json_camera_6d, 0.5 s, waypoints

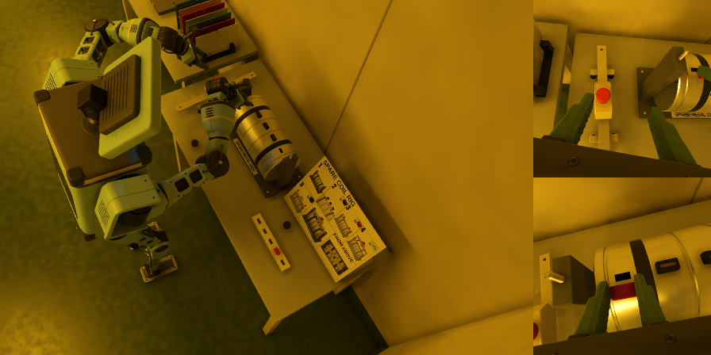R -83 -322 1905, 48 8 87, 48 80 -34, 29. L -259 -480 1871, 53 17 83, 31 87 -38, 65. Base. Camera 1826, 9 -43 -90
{"right": {"position": [-0.083, -0.322, 1.905], "rotation": [0.729, -0.589, -0.348, 0.485, 0.804, -0.344], "gripper": 0.029}, "left": {"position": [-0.259, -0.480, 1.871], "rotation": [0.787, -0.463, -0.408, 0.315, 0.870, -0.380], "gripper": 0.065}, "base": [0.000, 0.000, 0.000]}

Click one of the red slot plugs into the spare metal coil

{"right": {"position": [-0.069, -0.327, 1.913], "rotation": [0.730, -0.587, -0.350, 0.486, 0.806, -0.339], "gripper": 0.000}, "left": {"position": [-0.259, -0.480, 1.871], "rotation": [0.787, -0.463, -0.409, 0.314, 0.870, -0.380], "gripper": 0.065}, "base": [0.000, 0.000, 0.000]}
